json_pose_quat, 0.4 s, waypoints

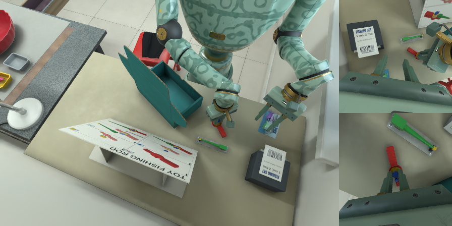R 368 112 815, 7 7 -99, 69 -72 0, 17. L 372 257 939, 46 -21 -86, -44 -90 -1, 42. Base. Camera 710 58 1581, -36 -18 -92, -37 93 -4
{"right": {"position": [0.368, 0.112, 0.815], "rotation": [0.018, -0.926, -0.374, -0.047], "gripper": 0.017}, "left": {"position": [0.372, 0.257, 0.939], "rotation": [0.052, 0.940, -0.219, 0.255], "gripper": 0.042}, "base": [0.000, 0.000, 0.000]}

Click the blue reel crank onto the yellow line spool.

{"right": {"position": [0.366, 0.112, 0.815], "gripper": 0.000}, "left": {"position": [0.371, 0.256, 0.939], "rotation": [0.051, 0.940, -0.219, 0.256]}}
